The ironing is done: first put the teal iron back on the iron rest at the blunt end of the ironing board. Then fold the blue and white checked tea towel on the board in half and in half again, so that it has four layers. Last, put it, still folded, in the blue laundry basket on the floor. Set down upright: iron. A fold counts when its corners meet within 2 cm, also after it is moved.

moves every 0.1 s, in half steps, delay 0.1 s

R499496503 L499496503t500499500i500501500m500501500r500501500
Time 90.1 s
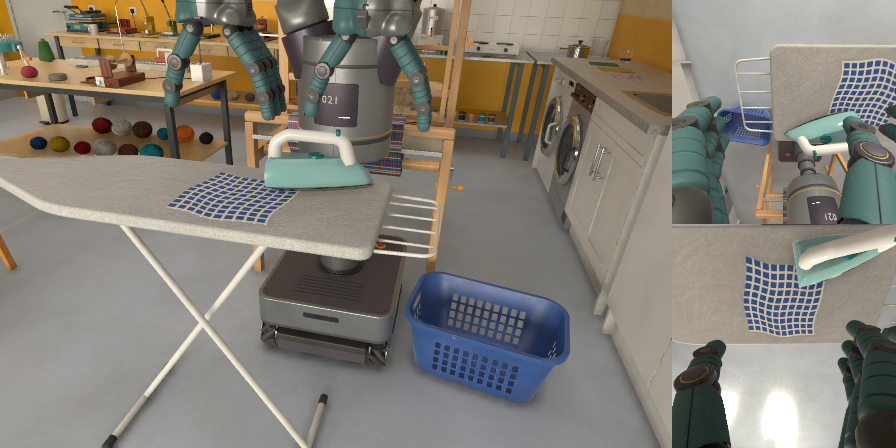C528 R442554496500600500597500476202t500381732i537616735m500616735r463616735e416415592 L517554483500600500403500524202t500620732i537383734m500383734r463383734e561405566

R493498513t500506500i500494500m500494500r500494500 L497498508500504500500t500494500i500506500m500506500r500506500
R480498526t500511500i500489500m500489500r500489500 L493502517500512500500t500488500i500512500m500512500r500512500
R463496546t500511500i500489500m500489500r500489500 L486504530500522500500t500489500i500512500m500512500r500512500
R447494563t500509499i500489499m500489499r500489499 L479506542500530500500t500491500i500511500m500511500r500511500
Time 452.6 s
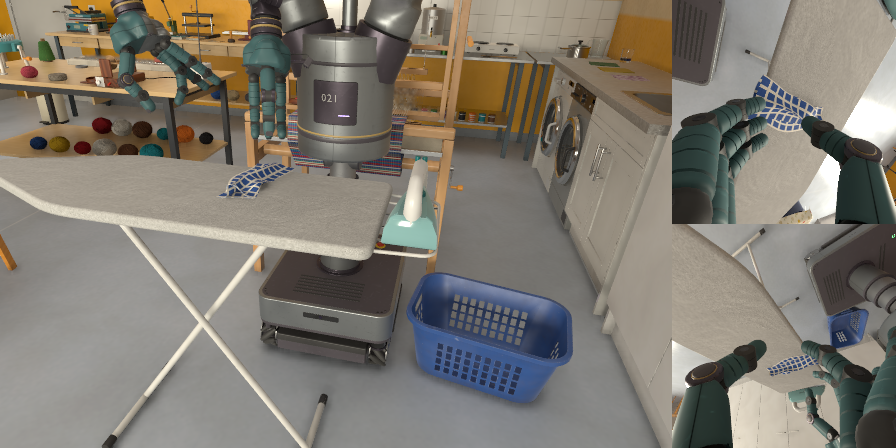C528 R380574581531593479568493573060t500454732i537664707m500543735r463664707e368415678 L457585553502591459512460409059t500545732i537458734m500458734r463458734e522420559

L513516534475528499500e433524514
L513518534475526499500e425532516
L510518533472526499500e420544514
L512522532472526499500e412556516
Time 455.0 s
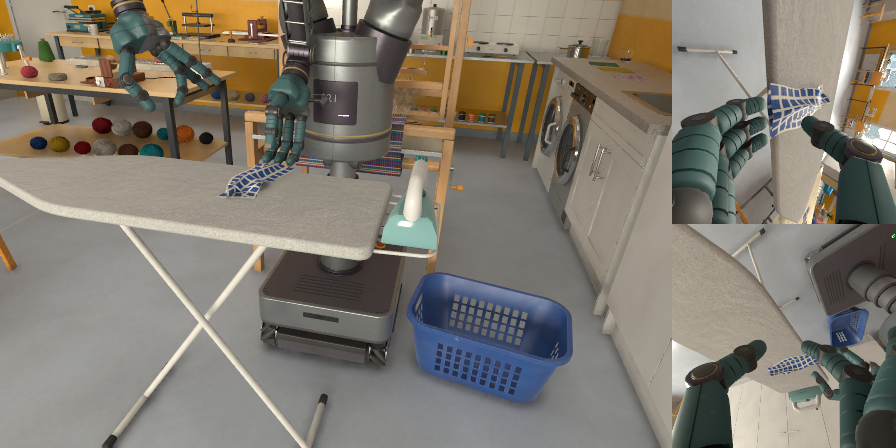C528 R380574581531593479568494573060t500454732i537664707m500543735r463664707e368415678 L459606563482567428484426435059t500545732i537457734m500458734r463458734e480453567

L495528478
L494512471
L495500473
L497494481
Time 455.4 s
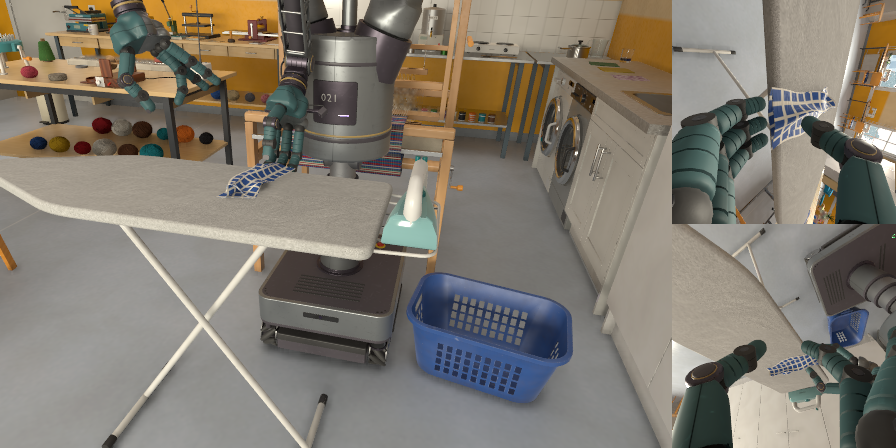C528 R380574581531593479568494573060t500454732i537664707m500543735r463664707e368415678 L458610557482567428484426435059t500545732i537457734m500458734r463458734e481455565

L501494493
hold
hold
hold
L504496503t500494500i500504500m500505500r500505500
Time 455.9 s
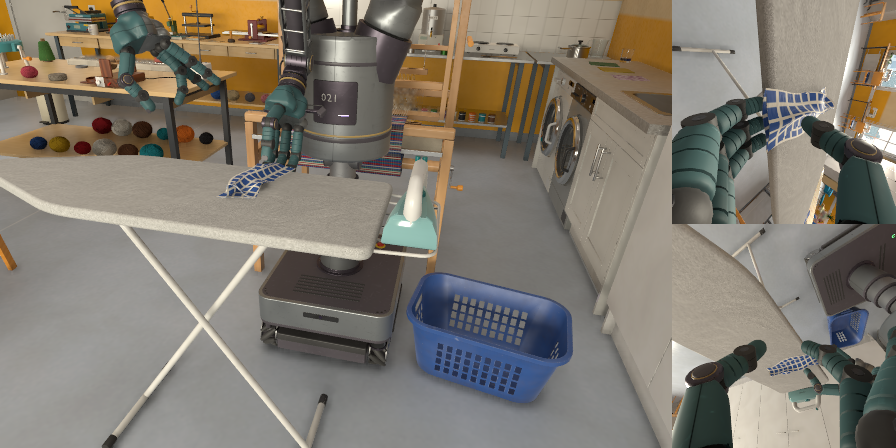C528 R380574581531593479568494573060t500454732i537664707m500543735r463664707e368415678 L457609556482567428484426435059t500545732i537457734m500458734r463458734e482454564

L502492504t500489500i500510500m500511500r500511500
L502490504t500488500i500511500m500512500r500511500
L502490504t500488500i500511500m500512500r500511500
L504490503t500488500i500511501m500499500r500499500
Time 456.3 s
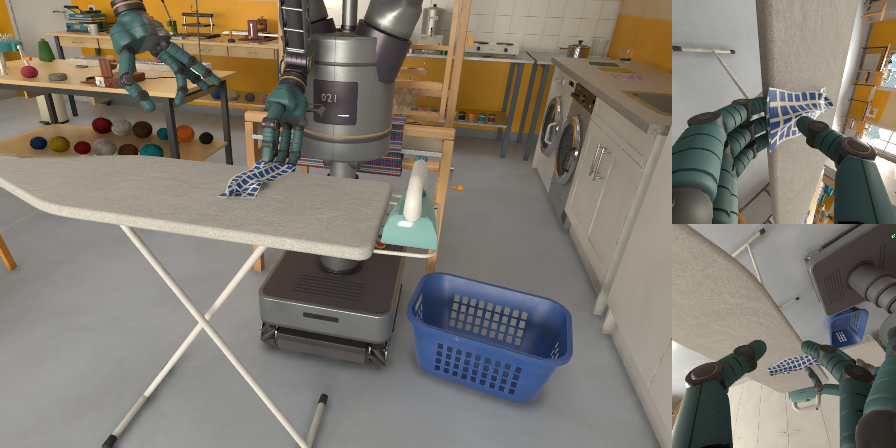C528 R380574581531593479568493573060t500454732i537664707m500543735r463664707e368415678 L458609557482567428484426435040t500535732i537467734m500466735r463467735e482453565

L503490501t500497499i500501500m500503499r500502499
L502490499t500496499i500504499m500505499r500505499
L502490499m500507499
L502494504t500497499
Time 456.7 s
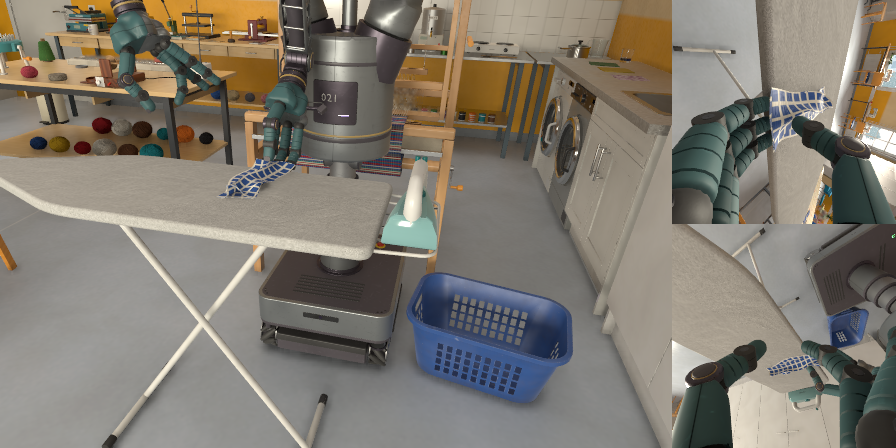C528 R380574581531593479568493573060t500454732i537664707m500543735r463664707e368415678 L458608557482567428484426434030t500528731i537469735m500469735r463470734e482452565

L502498504
L502500504i500503499
L502502504r500502500
L503502505t500499500
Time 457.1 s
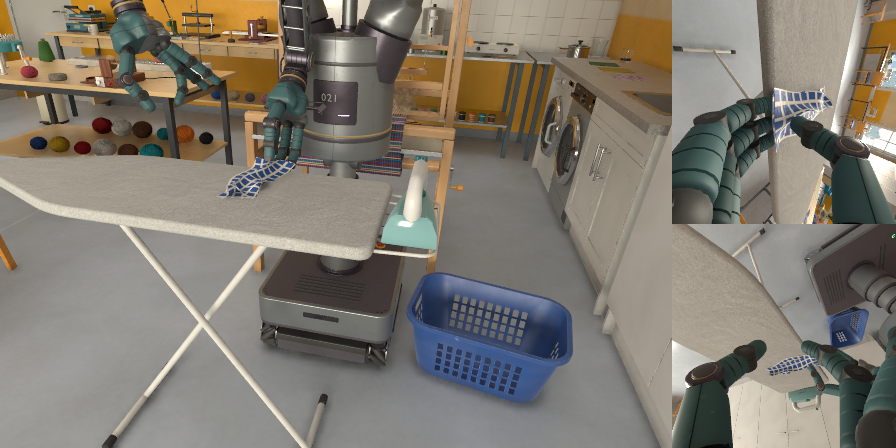C528 R380574581531593479568494573060t500454732i537664707m500543735r463664707e368415678 L458608558482567428484426435024t500526731i537473734m500473734r463473734e482453565

L505502504m500502500
L505502506t500499500i500501500r500501500e500512496
L504502507t500498500m500502500r500502500
Lt500498502i500503501m500503501r500503501
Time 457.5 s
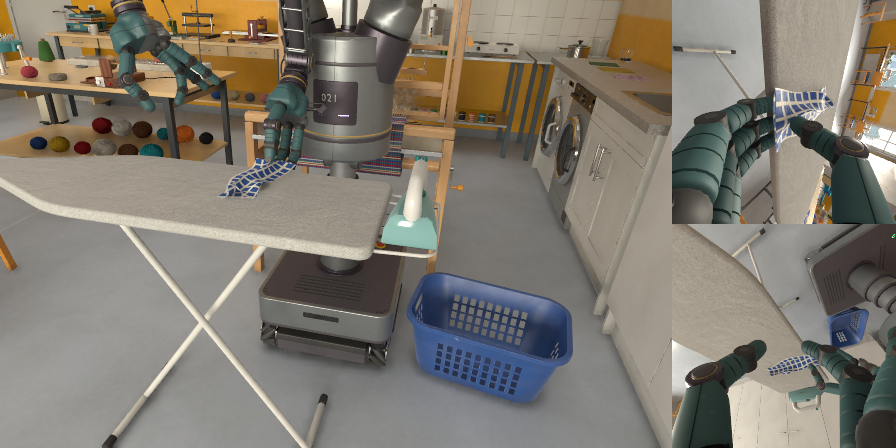C528 R380574581531593479568494573060t500454732i537664707m500543735r463664707e368415678 L458609558482567428484426435022t500525731i537474734m500475734r463475734e481454565

Li500503501m500504501r500504501
Li500504500
Lt500495498i500503499m500503499r500503499
Lt500487495i500507498m500507498r500507498
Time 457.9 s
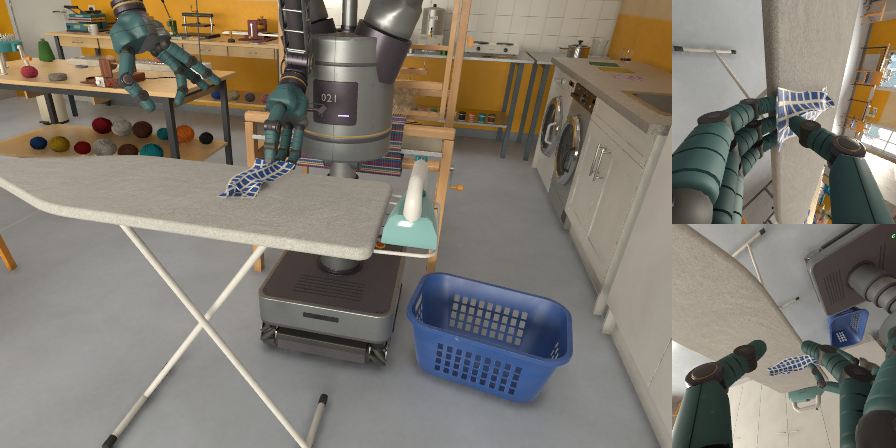C528 R380574581531593479568494573060t500454732i537664707m500543735r463664707e368415678 L458609559482567428484426435016t500523732i537477735m500479735r463478735e481455565

Lt500489496i500505499m500506498r500506498
Lt500497499i500502500m500503499r500502499
Lt500502502r500501500
Lt500503502
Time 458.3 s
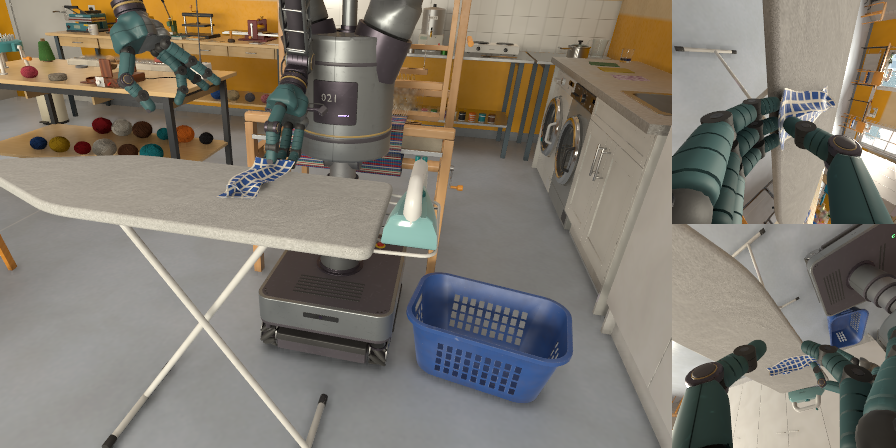C528 R380574581531593479568494573060t500454732i537664707m500543735r463664707e368415678 L458609559482567428484426435004t500514729i537482733m500481734r463482734e481455565

Lt500487496i500507501m500513496r500507501
Lm500514494
Lt500488495
Li500507500r500507500
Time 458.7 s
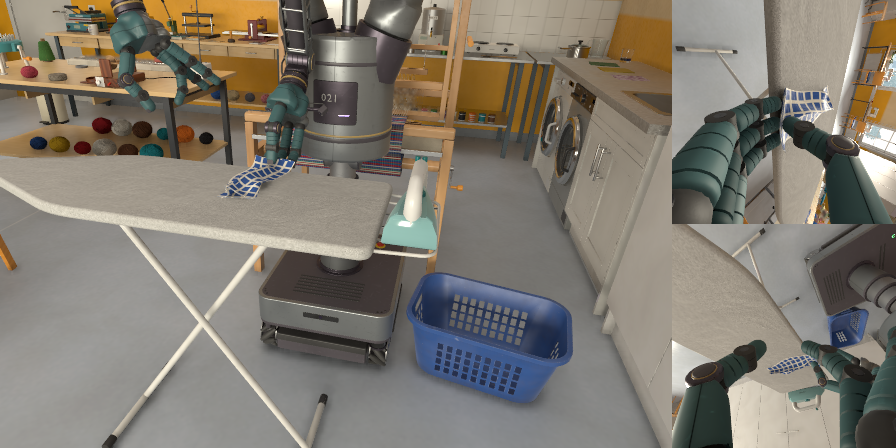C528 R380574581531593479568494573060t500454732i537664707m500543735r463664707e368415678 L458609560482568429484426434000t500511729i537484736m500483733r463484736e481455565

Li500509499r500509499
Li500510498r500510498
Li500511495r500510495
hold
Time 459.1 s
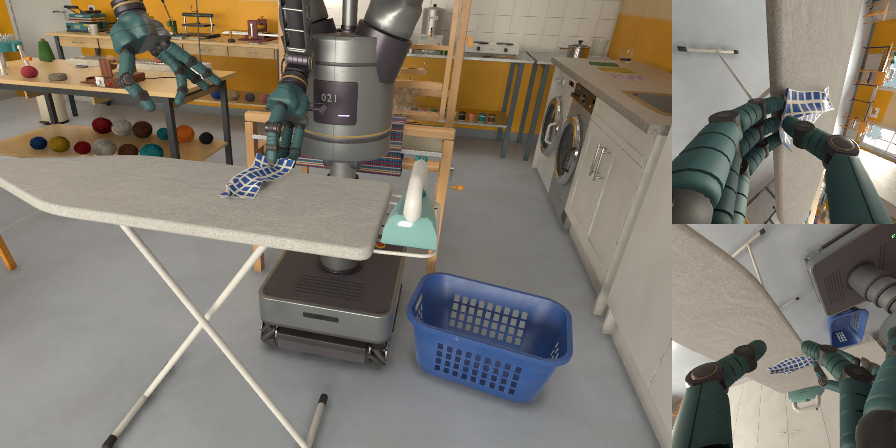C528 R380574581531593479568494573060t500454732i537664707m500543735r463664707e368415678 L458609560482568429484427434000t500511729i537487737m500483733r463487737e481455565

hold
hold
hold
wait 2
L503490501500500500500
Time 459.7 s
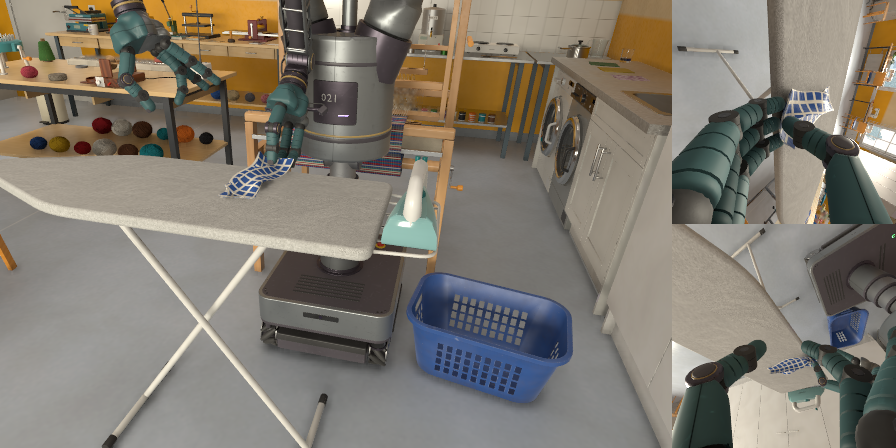C528 R380574581531593479568494573060t500454732i537664707m500543735r463664707e368415678 L458609560482568429484427434000t500511729i537489735m500483733r463490734e481455565

L505482511504500498500
L507476514508500498500i500497500r500496501
L506476517512500496500
L504474512514500497500
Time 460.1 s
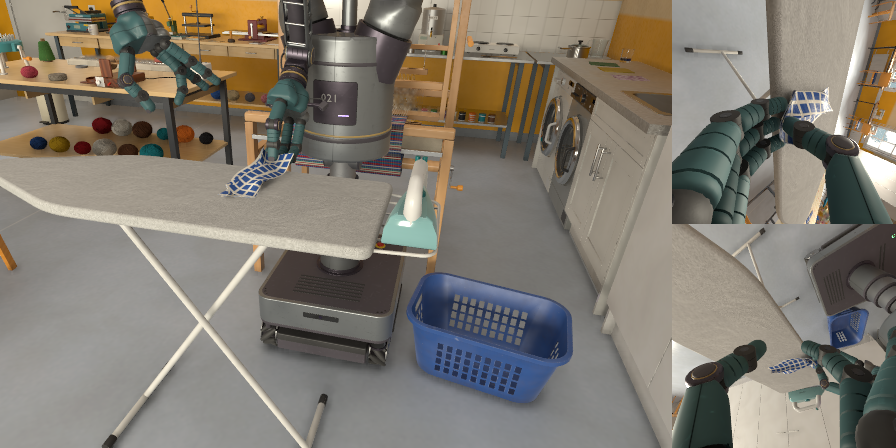C528 R380574581531593479568493573060t500454732i537664707m500543735r463664707e368415678 L459606562483572432483430430000t500511729i537489734m500483733r463490734e485449564

L503472510516500496500
L505474509518500495500
L505474509516500496500
L504476507516500496500
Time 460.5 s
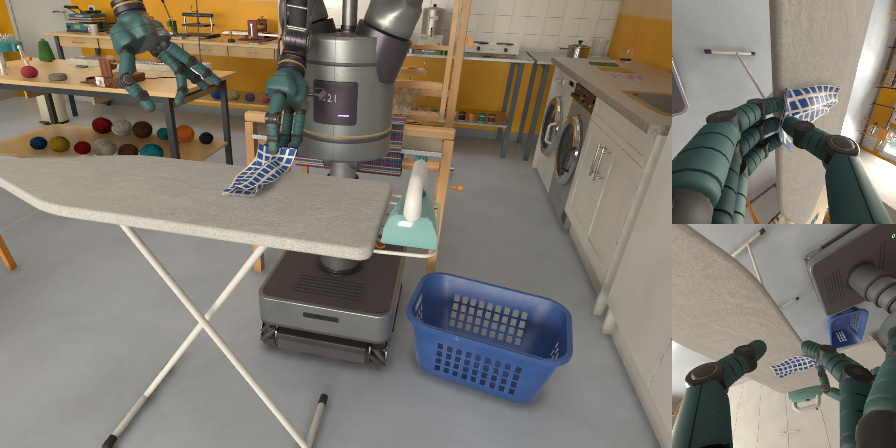C528 R380574581531593479568493573060t500454732i537664707m500543735r463664707e368415678 L459601564486579441481439423000t500511729i537487734m500483733r463487734e494437563

L504478507514500497500
hold
L504492503
hold
